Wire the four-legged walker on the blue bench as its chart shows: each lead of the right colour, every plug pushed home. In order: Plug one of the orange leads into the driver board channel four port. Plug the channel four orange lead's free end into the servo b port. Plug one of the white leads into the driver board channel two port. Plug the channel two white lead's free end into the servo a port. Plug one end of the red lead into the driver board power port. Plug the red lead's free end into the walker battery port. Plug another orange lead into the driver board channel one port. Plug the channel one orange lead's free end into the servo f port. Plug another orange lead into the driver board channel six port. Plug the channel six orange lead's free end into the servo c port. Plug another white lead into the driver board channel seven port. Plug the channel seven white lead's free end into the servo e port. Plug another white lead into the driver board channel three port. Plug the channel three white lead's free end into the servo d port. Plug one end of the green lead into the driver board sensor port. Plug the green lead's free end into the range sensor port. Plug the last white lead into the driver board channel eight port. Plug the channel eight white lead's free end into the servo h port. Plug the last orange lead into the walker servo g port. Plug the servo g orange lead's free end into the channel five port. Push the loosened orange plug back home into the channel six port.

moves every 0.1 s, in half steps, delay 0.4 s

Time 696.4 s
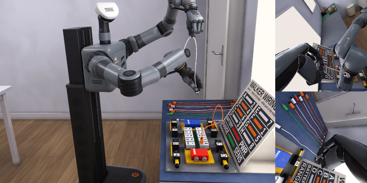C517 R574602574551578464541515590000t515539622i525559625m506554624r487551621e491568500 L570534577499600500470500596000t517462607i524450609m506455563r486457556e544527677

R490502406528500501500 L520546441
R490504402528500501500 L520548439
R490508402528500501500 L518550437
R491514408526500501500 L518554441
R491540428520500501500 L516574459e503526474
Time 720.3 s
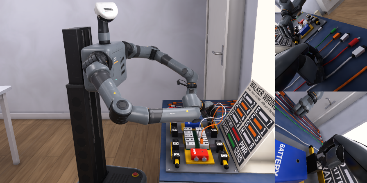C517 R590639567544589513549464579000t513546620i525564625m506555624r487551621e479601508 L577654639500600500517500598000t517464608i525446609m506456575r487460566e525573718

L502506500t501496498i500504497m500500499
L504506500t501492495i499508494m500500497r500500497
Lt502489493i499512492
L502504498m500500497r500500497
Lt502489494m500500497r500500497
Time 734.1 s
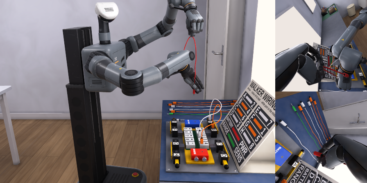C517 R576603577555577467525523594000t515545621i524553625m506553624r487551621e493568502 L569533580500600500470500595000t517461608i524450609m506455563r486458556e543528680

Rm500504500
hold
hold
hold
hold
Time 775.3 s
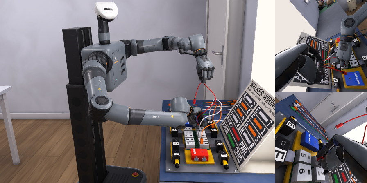C517 R569639546537592511545471585000t511538622i524554626m506553626r487547621e460592495 L580589563501600500471500596000t517461608i524450609m506455563r486458556e550551672

R502528496496504504500
R502528498494510506500
R502526498492510506500
R502526498492504506500
R500528496492498504500
R500530496494492504500
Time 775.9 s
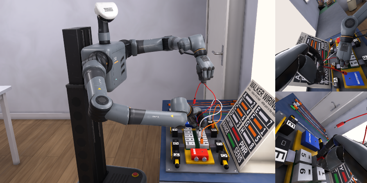C517 R569639546537592510546472584000t511539622i524554626m506553626r487547621e460591495 L580589563501600500471500596000t517461608i524450609m506455563r486458556e550551672

R500530494496488504500
R500532494498486502500
hold
R498532496496502504500
R500532496496508504500
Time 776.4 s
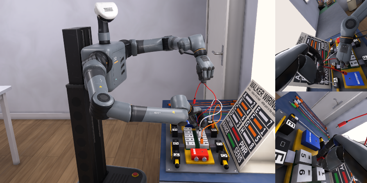C517 R569640546535594506547477585000t511539622i524554626m506553626r487547621e462589494 L580589563501600500471500596000t517461608i524450609m506455563r486458556e550551672

hold
hold
hold
R500518496t509525489i498480491m500490494r500502501
R500508496t507510497i500494497m500500497r499509501
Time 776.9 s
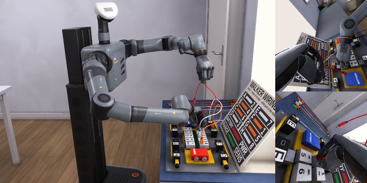C517 R569640546535593506546477586000t511539622i524554626m506554626r487547621e462589494 L580589563501600500471500596000t517461608i524450609m506455563r486458556e550551672

R500506496t505491501i501510499m500511499r498519501
Rt504485502i501515499m500515499r498520500
R500506498t505483502i501513499m500515500
R498504500t505482502i501511499m500509500
R490490498t505483502i500504500m500502500 L502498498
R482468501t502490501i500501500 L502492494
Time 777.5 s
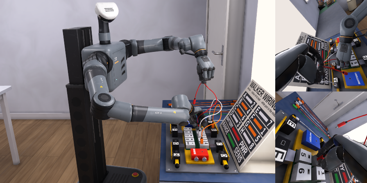C517 R569639546534594506546478586006t513537622i525559625m506560625r486560622e462588494 L581589563501600500471500596000t517461608i524450609m506455563r486458556e550551672

R472446507498498498500t499497500i500499500 L500486492
R465432515492496496500t498504500 L498482492
R459428530482492495500i500499500 L498476492
R458430546472486493500t499504500 L500474490
R466428549468484493500 L502476490
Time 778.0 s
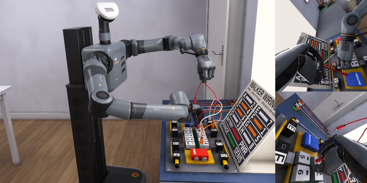C517 R566635546534594505546479586036t519518624i526571625m506570625r485570621e461586492 L581588562501600500471500596000t517461608i524450609m506455563r486458556e550551672

R478422547470486493500 L502482492
R492416544470486493500 L502486494
R506414542470486493500 L502490496
R513420536476488493500
R515430529480490495500 L500500500
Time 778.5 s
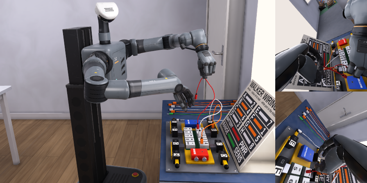C517 R556615555540591488536497593030t517523624i526570625m506570625r485570621e459569488 L581582560501600500471500596000t517461608i524450609m506455563r486458556e550548668

R513446522484492497500
R509460516488494496500
R504480508
R502494502
hold
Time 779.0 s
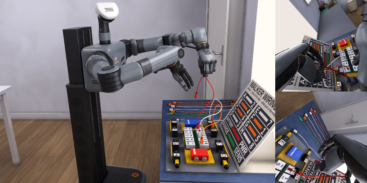C517 R558595563548583472527516595030t517524624i526570625m506570625r485570621e473560490 L581580559501600500471500596000t517461608i524450609m506455563r486458556e550547667

hold
R516518497500500504500t500499500i500501500m500501500r500501500
R532536493500500506500
R540548489500498506500
R537550485
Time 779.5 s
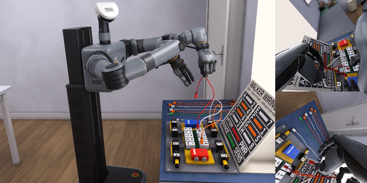C517 R560589565550581469525521595030t517524624i526570625m506570625r485570621e477558492 L581580559501600500471500596000t517461608i524450609m506455563r486458556e550547667

R527544485
R518532489
R508516494
hold
R500500500
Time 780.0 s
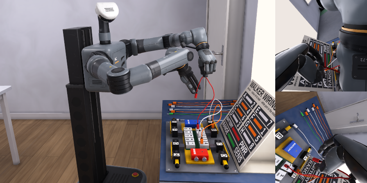C517 R568600563547583469523522595032t517523624i526571625m506571625r485571621e481563494 L581580559501600500471500596000t517461608i524450609m506455563r486458556e550548667

hold
Rt500503500i500497500m500497500r500496499
R500500500498500502500t500505500i500495500m500495500r501494499
R500500500494500504500t500505500m500495500
R500500502494500506500t500505500i500495500m500495500r500495500
R500500502496500504500t500504500i500495500m500495500r500496500
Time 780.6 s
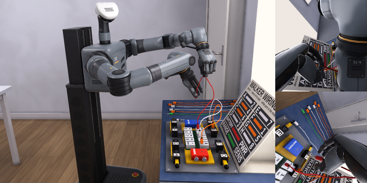C517 R570603561547583469523522595032t517523624i526571625m506571625r485571621e481565494 L581580559501600500471500596000t517461608i524450609m506455563r486458556e550548667

Rt500504500i500495500m500495500r500496500
Rt500504500i500495500m500495500r500496500
Rt500504500i500495500m500495500r500496500
Rt500504500i499495500m500495500r500496500
Rt500505500i499494500m500495500r500496500
